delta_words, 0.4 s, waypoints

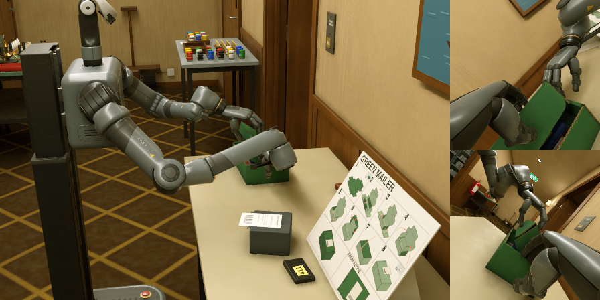R 127 729 1714, -6 86 51, -11 -51 85, 44, tips 16 16 123, 26 77 125, 6 76 124, -15 77 121. L 80 659 1839, 39 92 -1, -90 39 19, 42, tips 17 -17 123, 26 -77 124, 6 -76 124, -15 -72 121. Base. Camera 1605, -1 36 93, 100 2 0

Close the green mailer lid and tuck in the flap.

R left 1 down 10 away 2 tipnear 1 close 1t500500500i500498501m500501501r500500500 L left 3 down 17 away 4 tipaway 1 tipright 5 close 1t500499500i500500501m500499500r500500500 B500500500
